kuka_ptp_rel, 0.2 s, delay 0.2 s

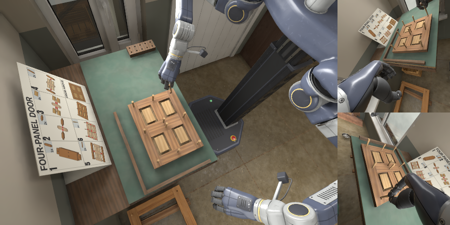R joints 58 92 -100 121 69 -47 29, 413 -115 114, 0 -1 -100, 74 67 0, 0, tips 14 38 125, 23 46 124, 7 57 127, -10 41 61, -20 38 55. L joints 89 86 -87 93 112 -66 -46, 434 384 143, 0 0 -100, -71 70 0, 45, tips 14 -17 125, 21 -78 126, 4 -77 126, -13 -78 122, -28 -80 109. Torso joints 536. Base. Camera 657 256 825, -23 -32 -92, -90 42 8

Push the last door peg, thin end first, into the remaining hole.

R: PTP_REL {A1 0.25, A2 -0.17, A3 -0.24, A4 -0.53, A5 0.31, A6 0.37, A7 -0.89}
L: GRIP(44.9)
